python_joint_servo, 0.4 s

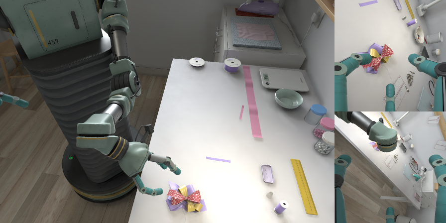R joints 29 62 5 142 -122 90 -123, 423 -242 1115, 65 56 -52, 76 -55 35, 142, tips 0 -82 147, 71 41 147, -71 41 147. L joints 49 -15 -40 64 105 128 30, 650 46 885, 55 54 -64, 45 45 77, 74, tips 0 45 147, 39 -23 146, -39 -22 147. Torso joints 360. Camera 903 -124 1469, -57 40 -72, 58 82 -1
right.servo_j([0.506, 1.085, 0.084, 2.475, -2.136, 1.563, -2.153])
right.gripper.move(0.142)
right.move_thumb(0.000, -0.082, 0.147)
right.move_index(0.071, 0.041, 0.147)
right.move_middle(-0.071, 0.041, 0.147)
left.servo_j([0.852, -0.257, -0.697, 1.117, 1.826, 2.230, 0.517])
left.gripper.move(0.074)
left.move_thumb(0.000, 0.045, 0.147)
left.move_index(0.039, -0.023, 0.146)
left.move_middle(-0.039, -0.022, 0.147)
torso.move(0.360)

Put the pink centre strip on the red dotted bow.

right.servo_j([0.508, 1.085, 0.081, 2.477, -2.137, 1.563, -2.151])
left.servo_j([0.772, -0.136, -0.681, 1.356, 1.768, 2.335, 0.351])
left.move_index(0.040, -0.023, 0.146)
left.move_middle(-0.040, -0.023, 0.147)
